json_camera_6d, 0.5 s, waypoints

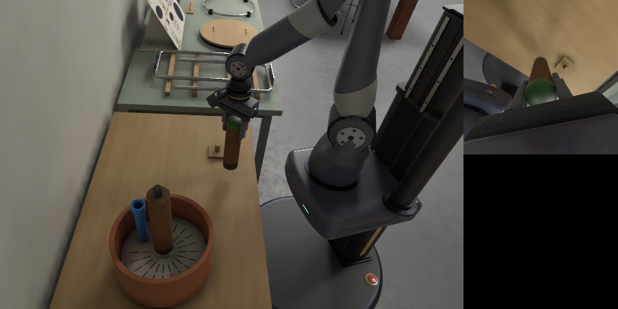R 6 -70 1001, -9 71 70, -81 -46 36, 48. Base. Camera 839, 8 -71 -70
{"arm": {"position": [0.006, -0.070, 1.001], "rotation": [-0.582, 0.536, -0.611, -0.808, -0.463, 0.364], "gripper": 0.048}, "base": [0.000, 0.000, 0.000]}

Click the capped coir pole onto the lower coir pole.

{"arm": {"position": [-0.043, -0.086, 0.818], "rotation": [-0.582, 0.532, -0.615, -0.808, -0.463, 0.364], "gripper": 0.038}, "base": [0.000, 0.000, 0.000]}
